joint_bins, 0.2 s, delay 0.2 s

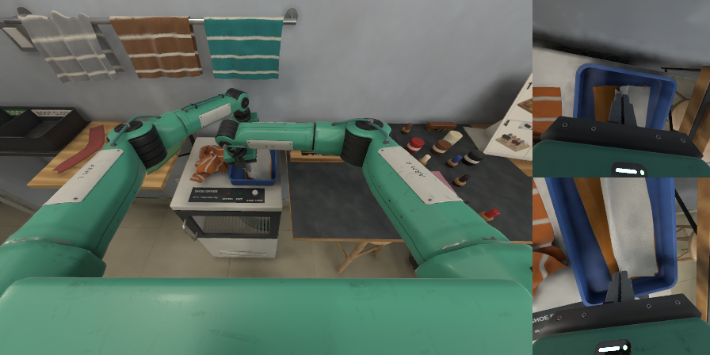R joints 80 1 -96 78 -111 90 -102, 604 76 835, 18 -19 -97, -1 -98 19, 3. L joints 79 12 -88 48 84 -68 36, 807 74 835, 18 -18 -97, -1 -98 18, 2. Torso joints 601. Base. Head 0 52. Camera 132 1 1385, 61 0 -79, 0 -100 0

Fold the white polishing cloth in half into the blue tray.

126 121 126 118 128 129 127 13 125 131 130 128 130 129 121 0 128 128 128 128 128 128
